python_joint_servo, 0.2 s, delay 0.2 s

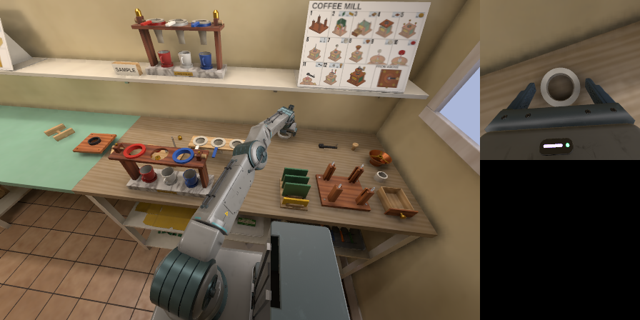R joints 103 80 -34 24 43 45 -15, -225 -809 889, -16 -55 -82, -96 28 1, 99. Torso joints 520. Base. Head -83 46. Camera -67 69 1533, 8 -69 -72, -99 -12 0
arm.servo_j([1.803, 1.399, -0.599, 0.424, 0.746, 0.793, -0.264])
arm.gripper.move(0.099)
torso.move(0.520)
base.move(0.000, 0.000, 0.000)
head.move(-1.449, 0.800)

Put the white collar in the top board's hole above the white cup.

arm.servo_j([1.794, 1.390, -0.599, 0.449, 0.745, 0.776, -0.272])
arm.gripper.move(0.059)
head.move(-1.448, 0.800)
